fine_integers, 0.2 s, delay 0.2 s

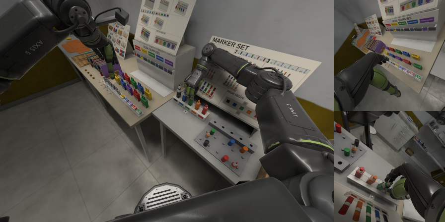R 533 -260 111, 0 0 -100, -54 84 0, 16, tips 15 29 125, 24 59 126, 6 59 126, -10 40 66, -22 39 59. L 555 99 301, 0 0 -100, -100 0 0, 96, tips 15 12 123, 21 -106 124, 4 -106 125, -13 -107 122, -28 -104 102. Base. Camera 100 -18 523, 64 -14 -76, -21 -98 0
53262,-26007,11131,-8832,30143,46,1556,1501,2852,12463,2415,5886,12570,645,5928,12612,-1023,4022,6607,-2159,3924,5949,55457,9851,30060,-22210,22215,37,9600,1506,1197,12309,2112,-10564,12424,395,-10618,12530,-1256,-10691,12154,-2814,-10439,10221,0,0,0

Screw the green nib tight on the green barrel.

53266,-26016,11044,-7150,30534,-51,56,1702,4616,11936,2262,5326,12322,540,5316,12248,-1021,4021,6226,-2045,3927,5609,55537,9900,30009,-22210,22210,36,9600,1505,1197,12309,2112,-10564,12424,395,-10617,12530,-1257,-10691,12154,-2814,-10438,10221,3,0,-1
